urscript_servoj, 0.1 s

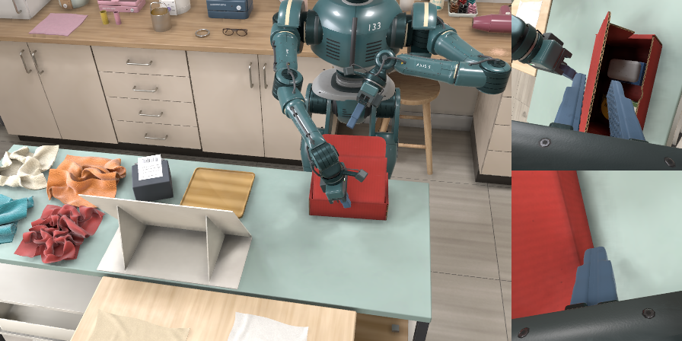R joints 85 -5 -101 27 117 -79 -62, 587 24 86, -14 31 -94, 99 4 -14, 0. L joints 91 37 -86 136 50 -75 6, 410 18 242, 62 -40 -68, -75 -3 -66, 24. Torso joints 387. Base. Camera 1784 63 1273, -73 -19 -66, -19 98 -6
servoj([1.4753, -0.0939, -1.7598, 0.4650, 2.0408, -1.3718, -1.0902]) # right
rq_move(255) # right
servoj([1.5817, 0.6487, -1.4924, 2.3750, 0.8698, -1.3054, 0.1132]) # left
rq_move(199) # left
set_torso([0.387])
set_base([0.000, 0.000, 0.0000])

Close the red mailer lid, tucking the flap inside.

servoj([1.4510, -0.1112, -1.7600, 0.4506, 2.0273, -1.3486, -1.0938]) # right
servoj([1.5320, 0.6529, -1.5378, 2.3365, 0.7674, -1.2626, 0.0890]) # left
rq_move(204) # left
set_base([0.000, 0.000, 0.0001])
